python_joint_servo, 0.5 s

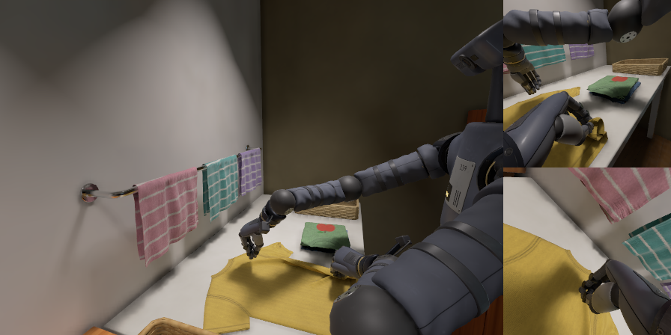R joints 64 4 -73 71 23 -85 60, 634 23 70, 1 -17 -99, 100 0 1, 0, tips 14 43 122, 23 50 126, 4 50 125, -12 51 122, -28 53 109. L joints 61 40 -113 130 -24 -46 121, 345 -42 49, 3 -62 -79, -86 38 -34, 0, tips 16 -45 122, 18 -58 126, 4 -56 125, -12 -51 121, -28 -53 109. Torso joints 666. Base. Camera 313 712 492, 41 -89 -18, -91 -41 -3
right.servo_j([1.121, 0.062, -1.281, 1.246, 0.407, -1.478, 1.045])
right.gripper.move(0.000)
right.move_thumb(0.014, 0.043, 0.122)
right.move_index(0.023, 0.050, 0.126)
right.move_middle(0.004, 0.050, 0.125)
right.move_ring(-0.012, 0.051, 0.122)
right.move_little(-0.028, 0.053, 0.109)
left.servo_j([1.062, 0.694, -1.978, 2.262, -0.421, -0.805, 2.104])
left.gripper.move(0.000)
left.move_thumb(0.016, -0.045, 0.122)
left.move_index(0.018, -0.058, 0.126)
left.move_middle(0.004, -0.056, 0.125)
left.move_ring(-0.012, -0.051, 0.121)
left.move_little(-0.028, -0.053, 0.109)
torso.move(0.666)
base.move(0.000, 0.000, 0.000)

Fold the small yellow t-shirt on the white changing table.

right.servo_j([1.116, 0.121, -1.265, 1.302, 0.443, -1.437, 0.982])
right.move_thumb(0.015, 0.042, 0.123)
right.move_index(0.022, 0.049, 0.125)
right.move_middle(0.004, 0.049, 0.125)
left.servo_j([1.092, 0.659, -1.989, 2.268, -0.354, -0.850, 2.063])
left.move_thumb(0.019, -0.067, 0.110)
left.move_index(0.019, -0.038, 0.118)
left.move_middle(0.005, -0.048, 0.121)
left.move_ring(-0.012, -0.050, 0.121)
